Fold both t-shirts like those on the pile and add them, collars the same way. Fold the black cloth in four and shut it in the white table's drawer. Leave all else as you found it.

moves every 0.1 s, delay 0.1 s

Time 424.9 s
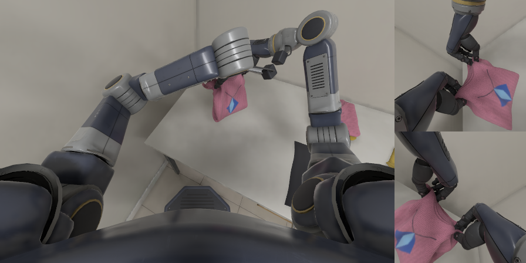C560 R539587364486597519422478559002t514533624i522549625m506550627r487547622l472549609e597595292 L516587346486597518483515403002t517461624i522443626m503445625r487451622l473449610e447573316 E500560

R502495494501510501500 L497496502501510500500
R501496494502509501500e504502494 L497496502501509500500
R502496494502509501500 L497495502502509501500
R503495493502510501500 L497495502502510501500
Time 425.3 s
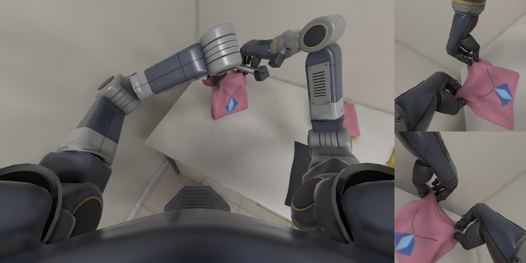C560 R540586362487597523432475568002t514533624i522549625m506551627r487547622l472549609e598596290 L515586348488597522468517407002t517461624i522443626m503445625r487451622l473450610e442574316 E500560

R502495493502510500500 L497496502502510500500e485498499
R501495493501509500500 L498496502502509500500m502512495e487499499
R501495494501509500500 L498495503502509500500
R502495494502510500500 L498495503501510500500
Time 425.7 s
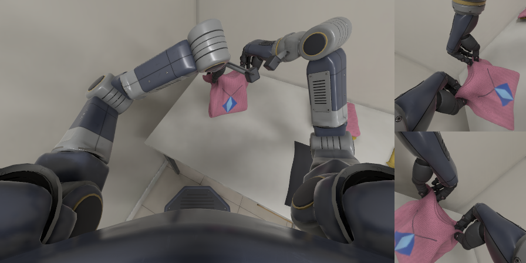C560 R542584360490596527443472577002t513533624i522549625m506551627r487547622l472549609e600597288 L514584349490596526455519413002t517461624i522443626m503446625r487451622l473450610e437573316 E500560

R501496493502510500500 L498495503501510500500t502467483i497520491
R501496493502509500500 L498495502502509500500
R501495493502509500500 L499496502502509500500
R500495493502509500500 L499496503502510500500
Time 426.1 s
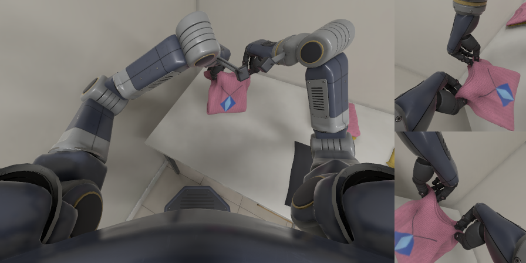C560 R543582357494595531456469585002t513533624i522549625m506551627r487547622l472549609e600598287 L514582351494595530441521422001t519461624i526444626m503446626r487451622l473450610e432575315 E500560

R500496493501509500500 L499496503502510500500
R500496494501509500500 L499496502502509500500
R499497496501506500500 L498497501
L499498500
